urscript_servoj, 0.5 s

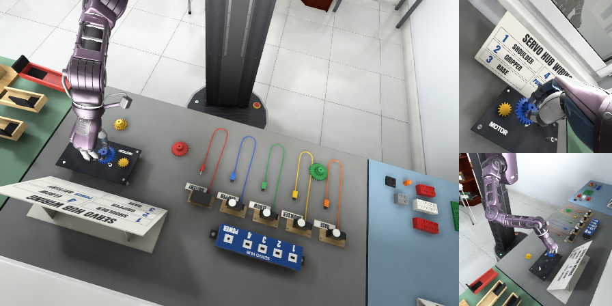R joints 27 46 -23 81 33 -62 30, 554 -370 114, -1 1 -100, 95 -30 -1, 11, tips 13 27 105, 21 50 105, 5 51 105, -8 34 51, -18 34 46. Torso joints 709. Base. Camera 818 -86 705, -42 8 -90, -1 100 9
servoj([0.4736, 0.7954, -0.4005, 1.4168, 0.5730, -1.0755, 0.5311])
rq_move(220)
set_thumb([0.013, 0.027, 0.105])
set_index([0.021, 0.050, 0.105])
set_middle([0.005, 0.051, 0.105])
set_ring([-0.008, 0.034, 0.051])
set_little([-0.018, 0.034, 0.046])
set_torso([0.709])
set_base([0.000, 0.000, 0.0000])

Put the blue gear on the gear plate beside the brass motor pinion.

servoj([0.4889, 0.7360, -0.4150, 1.3045, 0.5076, -1.0123, 0.5467])
rq_move(255)
set_thumb([0.014, 0.032, 0.103])
set_index([0.020, 0.047, 0.105])
set_middle([0.005, 0.048, 0.104])
set_base([0.000, 0.000, -0.0001])
